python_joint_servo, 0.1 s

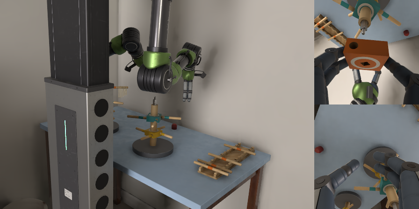R joints -11 -13 121 18 -71 154, 424 -115 252, 0 0 -100, -79 -61 -1, 24, tips 0 -21 145, 12 20 147, -12 20 147. L joints -76 -19 134 -54 -111 -62, 281 -22 333, 42 -32 -85, 60 80 0, 53, tips 0 34 144, 12 -37 146, -12 -36 146. Torso joints 817. Base. Camera -750 -853 582, 76 59 -26, 62 -78 4
right.servo_j([-0.200, -0.232, 2.119, 0.306, -1.244, 2.689])
right.gripper.move(0.024)
right.move_thumb(0.000, -0.021, 0.145)
right.move_index(0.012, 0.020, 0.147)
right.move_middle(-0.012, 0.020, 0.147)
left.servo_j([-1.320, -0.331, 2.343, -0.940, -1.929, -1.084])
left.gripper.move(0.053)
left.move_thumb(0.000, 0.034, 0.144)
left.move_index(0.012, -0.037, 0.146)
left.move_middle(-0.012, -0.036, 0.146)
torso.move(0.817)
base.move(0.000, 0.000, 0.000)

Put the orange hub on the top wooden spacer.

right.servo_j([-0.199, -0.225, 2.109, 0.311, -1.243, 2.689])
right.move_index(0.012, 0.019, 0.147)
right.move_middle(-0.012, 0.019, 0.147)
left.servo_j([-1.306, -0.334, 2.344, -0.934, -1.919, -1.089])
left.gripper.move(0.039)
left.move_thumb(0.000, 0.004, 0.135)
left.move_index(0.012, -0.009, 0.139)
left.move_middle(-0.012, -0.008, 0.139)
base.move(-0.011, -0.015, 0.049)
